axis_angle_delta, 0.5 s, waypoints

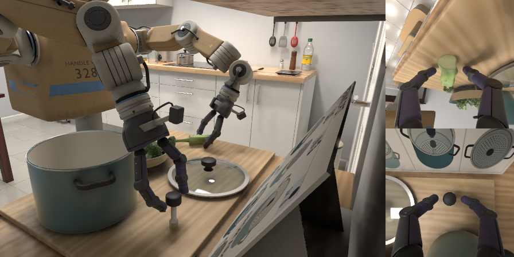R 624 -310 79, 47 0 -88, 0 -100 0, 46, tips 0 -31 146, 0 31 147. L 474 58 30, -33 -37 -87, 75 -66 0, 54, tips 0 35 146, 0 -36 147. Base. Camera 870 -644 341, -50 80 -32, 85 53 2

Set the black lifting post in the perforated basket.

right position: 0.0 0.1 0.0; rotation: -0.08 -1.00 -0.02 0.2; gripper: 2.4; thumb: 0.0 1.2 0.0; index: 0.0 -1.0 0.0
left position: -1.2 0.7 3.6; rotation: 0.04 0.00 1.00 2.6; gripper: 5.3; thumb: 0.0 0.0 0.0; index: 0.0 0.1 0.0
base: 0.0 0.0 0.0
